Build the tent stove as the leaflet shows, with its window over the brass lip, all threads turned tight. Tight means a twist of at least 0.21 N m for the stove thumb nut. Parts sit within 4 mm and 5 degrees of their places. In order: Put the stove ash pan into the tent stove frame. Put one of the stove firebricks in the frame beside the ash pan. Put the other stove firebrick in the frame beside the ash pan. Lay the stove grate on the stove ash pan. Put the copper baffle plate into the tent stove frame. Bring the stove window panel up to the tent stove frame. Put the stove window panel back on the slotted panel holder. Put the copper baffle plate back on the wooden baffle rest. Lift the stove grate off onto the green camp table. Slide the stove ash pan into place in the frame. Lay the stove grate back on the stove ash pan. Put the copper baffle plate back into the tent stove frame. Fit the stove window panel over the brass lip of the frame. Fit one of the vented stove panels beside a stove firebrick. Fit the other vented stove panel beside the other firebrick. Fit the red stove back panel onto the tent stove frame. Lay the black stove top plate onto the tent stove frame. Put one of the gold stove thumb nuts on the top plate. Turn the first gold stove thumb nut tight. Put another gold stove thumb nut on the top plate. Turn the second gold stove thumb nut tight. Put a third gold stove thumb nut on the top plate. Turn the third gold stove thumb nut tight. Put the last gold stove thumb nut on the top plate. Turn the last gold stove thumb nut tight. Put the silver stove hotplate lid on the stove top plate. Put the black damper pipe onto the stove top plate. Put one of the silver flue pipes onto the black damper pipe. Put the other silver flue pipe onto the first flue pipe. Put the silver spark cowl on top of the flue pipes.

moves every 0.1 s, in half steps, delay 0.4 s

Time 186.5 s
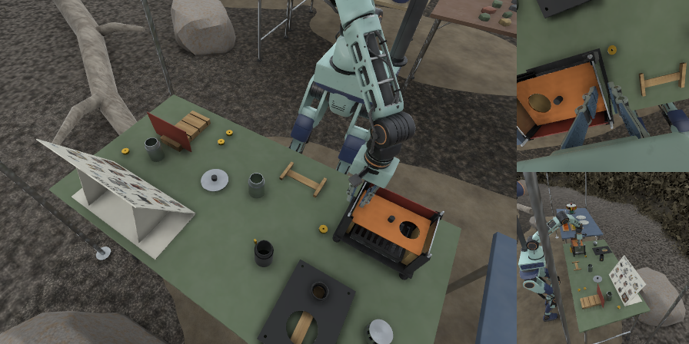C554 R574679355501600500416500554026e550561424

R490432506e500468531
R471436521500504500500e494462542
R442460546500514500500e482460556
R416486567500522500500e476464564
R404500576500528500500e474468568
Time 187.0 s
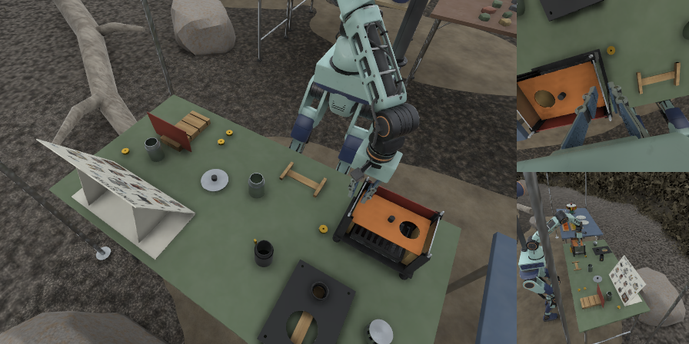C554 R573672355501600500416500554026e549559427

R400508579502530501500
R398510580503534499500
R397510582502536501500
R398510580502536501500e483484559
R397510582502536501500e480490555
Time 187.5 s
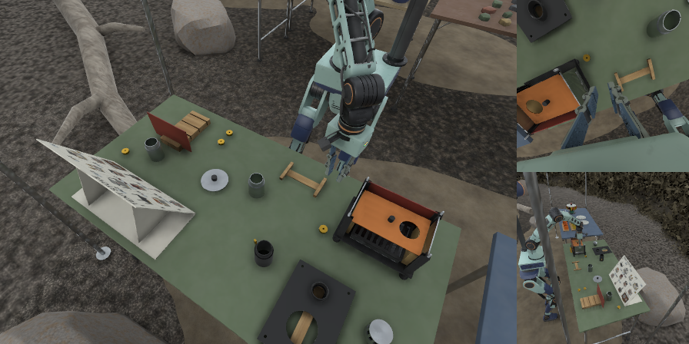C554 R554665370500600499427501568026e545548442

R398508580500536500500e482492552
R400508579500534500500e482496547
R400510579502530501500e480502544
R407510571502526501500
R424506560502520501500
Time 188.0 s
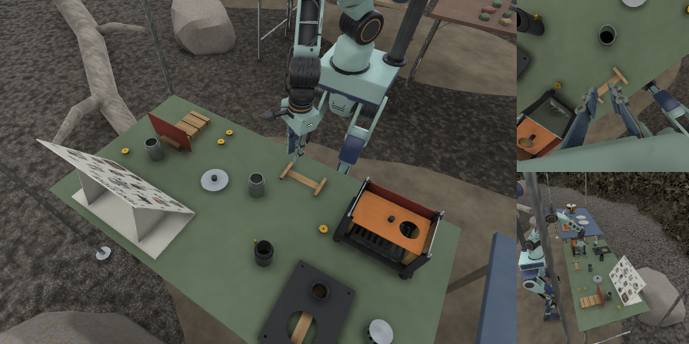C554 R525667392501600500453500588026e539543459

R443504545502514501500
R460504529499508502500
R477504518499504502500
hold
R499500502502500501500
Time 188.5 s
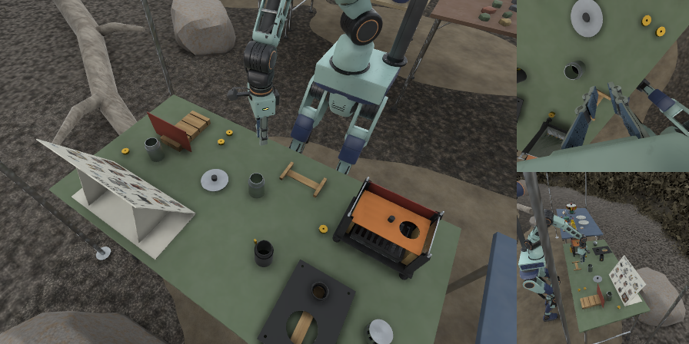C554 R502669411501600500476500597026e534544470

hold
hold
B504501500
B515504500
B531509500
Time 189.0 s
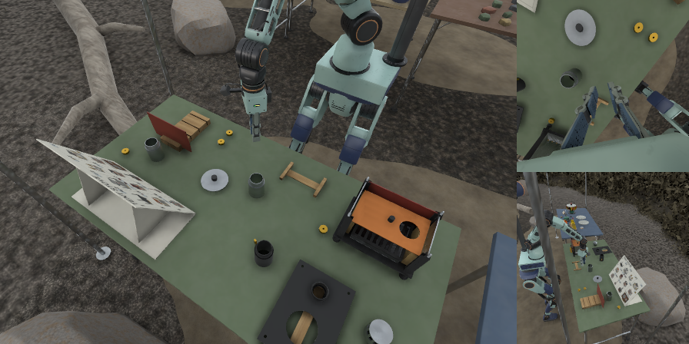C554 R497670415500600500479500598026e533544472

B544513500
B551514500
B549513500
B541511501
B527508501
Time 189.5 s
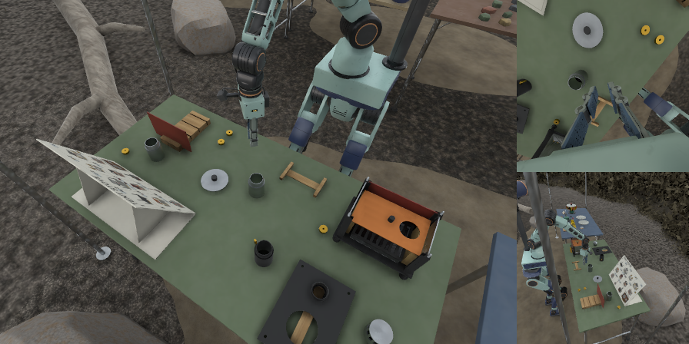C554 R495670406500600500479500598026e531544466

B512503500
hold
hold
hold
hold
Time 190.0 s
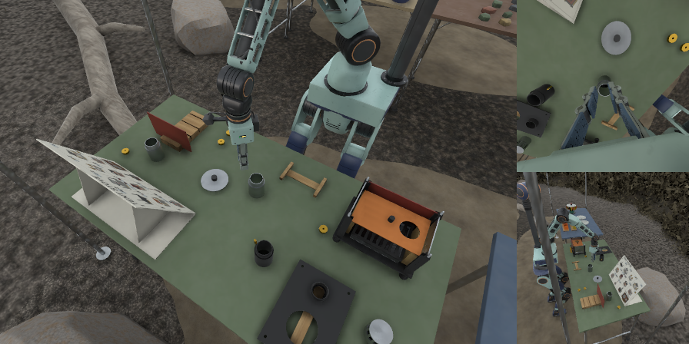C554 R488670384500600501479500598026e524544442

hold
R487504511500504500500
R473508522500508500500
R451508538500510500500
R433504551500514500500
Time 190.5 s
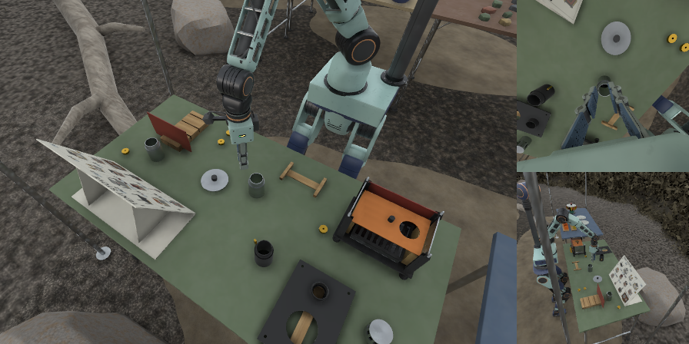C554 R488670385500600500479500598026e524544442

R417500565500522500500
R404500576500528500500e471520539
R398500580500532500500e468526540
R398500580500534500500e467528533
R397500581501536503500e467530528
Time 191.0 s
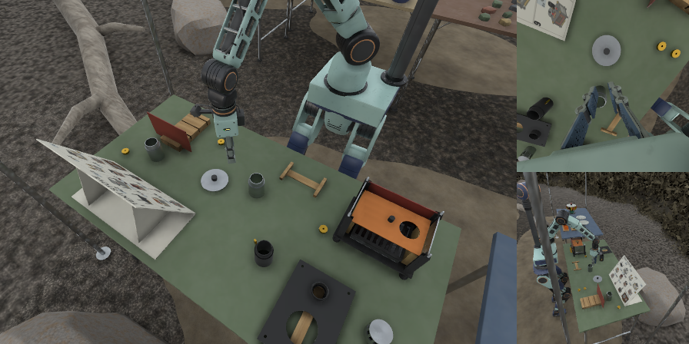C554 R476671394500600500488500599026e521546445

R396500583501536503500
R397500581500536500500
R396500579500536500500
R398500580501532503500
R405500574501528503500e460560520
